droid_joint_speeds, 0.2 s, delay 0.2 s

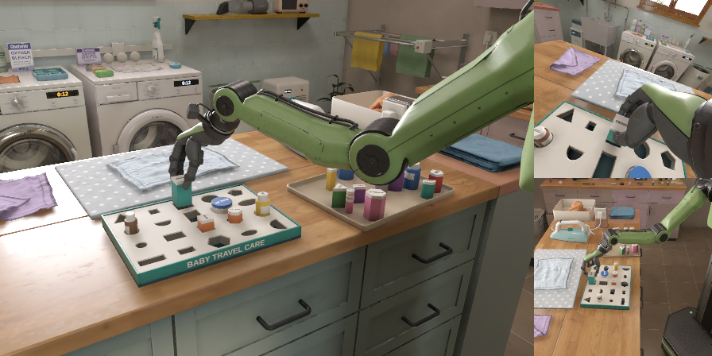R joints 41 5 63 -64 34, 726 -197 83, 15 27 -95, 87 -49 0, 29, tips 15 24 124, 24 68 125, 6 68 125, -10 43 56. Torso joints 773. Base. Camera 153 511 467, 43 -82 -39, -88 -47 2

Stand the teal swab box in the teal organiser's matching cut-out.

[0.01, 0.01, -0.05, 0.01, 0.00, 0.85, 0.000, 0.000, 0.000, 0.000, 0.000, 0.000, 0.000, 0.000, 0.000, 0.000, 0.000, 0.000, 0.000, 0.000, 0.000, 0.00]
